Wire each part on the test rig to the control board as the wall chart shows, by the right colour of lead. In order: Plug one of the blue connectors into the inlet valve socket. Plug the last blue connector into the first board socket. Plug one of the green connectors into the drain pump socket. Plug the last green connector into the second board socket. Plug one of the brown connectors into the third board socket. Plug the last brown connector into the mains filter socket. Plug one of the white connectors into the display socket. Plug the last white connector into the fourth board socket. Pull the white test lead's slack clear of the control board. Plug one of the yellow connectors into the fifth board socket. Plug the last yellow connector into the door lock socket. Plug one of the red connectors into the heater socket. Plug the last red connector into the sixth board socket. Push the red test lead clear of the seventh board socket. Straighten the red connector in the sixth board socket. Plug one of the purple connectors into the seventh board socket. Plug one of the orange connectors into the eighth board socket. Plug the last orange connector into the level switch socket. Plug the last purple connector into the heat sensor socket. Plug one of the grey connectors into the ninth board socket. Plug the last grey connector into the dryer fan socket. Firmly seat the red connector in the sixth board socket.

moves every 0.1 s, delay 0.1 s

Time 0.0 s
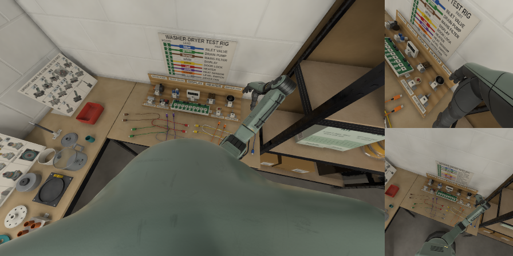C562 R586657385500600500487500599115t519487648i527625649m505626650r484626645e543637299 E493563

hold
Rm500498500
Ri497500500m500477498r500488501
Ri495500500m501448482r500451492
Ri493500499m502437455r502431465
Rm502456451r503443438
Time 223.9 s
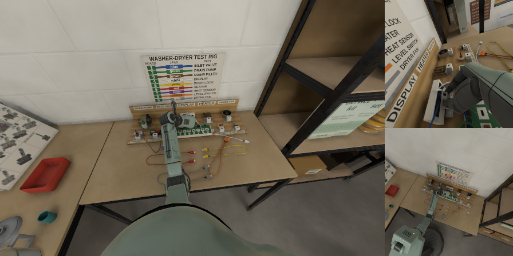C546 R491652425491563577597522493002t512540649i523568651m508554575r487551568e482647303 E483546

R501493495t505509498i500493498m500499503r500499502
Rm500499503
R500500499t503509498i501491497m500500503r500499502
hold
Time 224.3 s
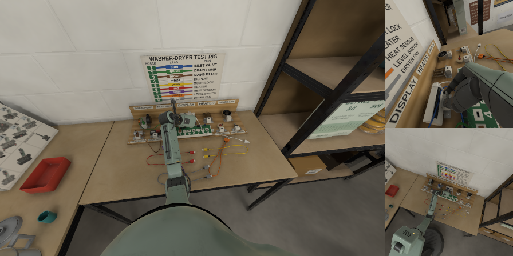C546 R491649423491563577597522493003t514539649i521569651m508553578r487551569e482647303 E483546

hold
Rr500500501
R500499500i501492498m500499501
R500491498
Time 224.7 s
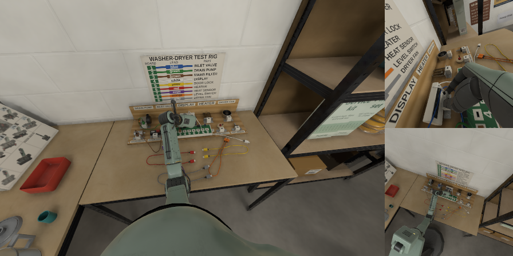C546 R491650423491563577597522493003t514539649i522568651m508554580r487550571e482647302 E483546

R500481494499499499500
R500477489496491491500
R501477484493482483500
R501481481492478479500t503511498i502490497
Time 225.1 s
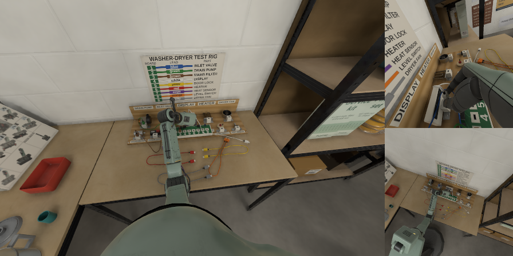C546 R491642419490567573599512502003t514539649i521569651m508553581r487550571e482648301 E483546

R501486480491476478500t503512497i502489496m500501498r500500499
R500491480491476477500t502513497i502487496m500501497r500501498
R500494479491475476500r500501497
R500498478490474476500t503514496i502487495m500500498
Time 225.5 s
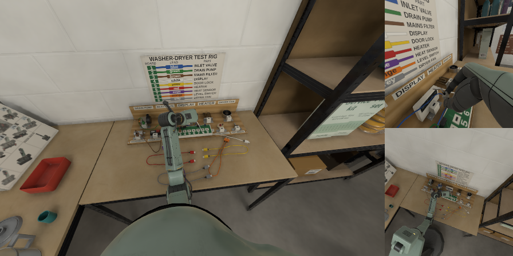C546 R491637409492580559591481538002t512540649i522568651m508554578r487551570e485653294 E483546

R500502478490475476500t503514496m500500498
R500505479490475476500
R500507480490474476500
R501510480490474476500
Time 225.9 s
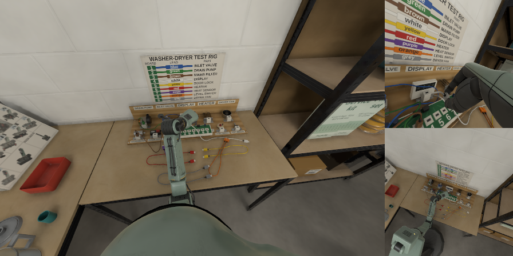C546 R492638399503589545558462572001t510540648i523567650m508554576r487551568e488658286 E483546

R501513479490475476500
R501515479490475476500
R501518480490474476500
R502522481490474476500
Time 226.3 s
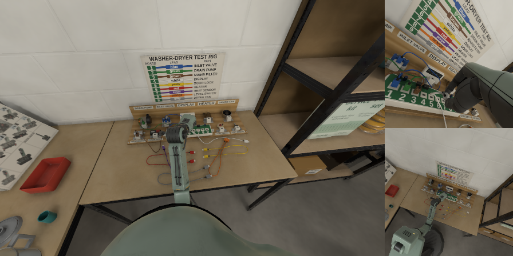C546 R493644390522591536510461592001t509540648i523567650m508554576r487551568e491662277 E483546

R504525482490475477500
R506527484490475477500
R507530486490475476500
R509531490491478479500
